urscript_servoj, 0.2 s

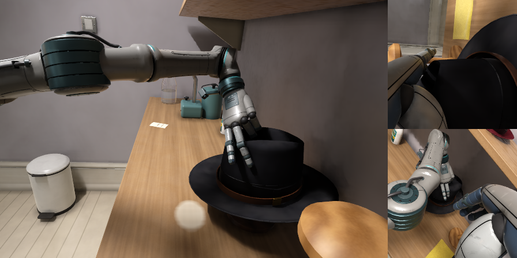R joints 151 20 90 88 -25 -95 65, 351 101 1293, 0 0 -100, 76 65 0, 93, tips 15 -10 122, 21 103 119, 4 105 123, -13 105 119, -28 101 98. L joints 106 -7 -79 66 -110 127 -23, 652 382 1006, 58 7 -81, 2 99 10, 93, tips 7 -2 122, 27 -145 86, 4 -123 118, -8 -26 68, -19 -29 65. Torso joints 753. Camera 634 -116 1249, -21 89 -40, 96 27 8
servoj([2.6281, 0.3537, 1.5757, 1.5432, -0.4362, -1.6568, 1.1397]) # right
rq_move(0) # right
set_thumb([0.015, -0.010, 0.122]) # right
set_index([0.021, 0.103, 0.119]) # right
set_middle([0.004, 0.105, 0.123]) # right
set_ring([-0.013, 0.105, 0.119]) # right
set_little([-0.028, 0.101, 0.098]) # right
servoj([1.8476, -0.1217, -1.3842, 1.1523, -1.9116, 2.2083, -0.3978]) # left
rq_move(0) # left
set_thumb([0.007, -0.002, 0.122]) # left
set_index([0.027, -0.145, 0.086]) # left
set_middle([0.004, -0.123, 0.118]) # left
set_ring([-0.008, -0.026, 0.068]) # left
set_little([-0.019, -0.029, 0.065]) # left
set_torso([0.753])

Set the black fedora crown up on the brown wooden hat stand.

servoj([1.8488, -0.1243, -1.3846, 1.1560, -1.9113, 2.2073, -0.3993]) # left
rq_move(1) # left
set_thumb([0.006, -0.008, 0.121]) # left
set_middle([0.005, -0.111, 0.122]) # left
set_ring([-0.008, -0.026, 0.069]) # left
set_little([-0.017, -0.029, 0.065]) # left
